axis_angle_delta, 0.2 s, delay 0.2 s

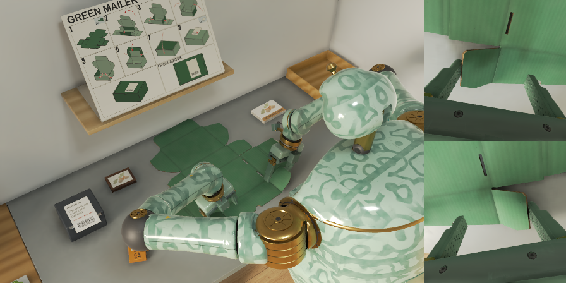R 415 -114 808, 0 29 -96, -1 -96 -29, 88. L 414 125 806, 0 -27 -96, -1 -96 27, 91. Base. Camera -270 685 1982, 56 -44 -70, -62 -78 -2

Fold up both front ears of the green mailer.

right position: 0.1 1.8 2.8; rotation: 1.00 0.01 0.00 7.2; gripper: 5.4
left position: 0.0 -1.8 2.8; rotation: -1.00 0.05 -0.04 7.6; gripper: 5.4
base: 0.0 0.0 0.0
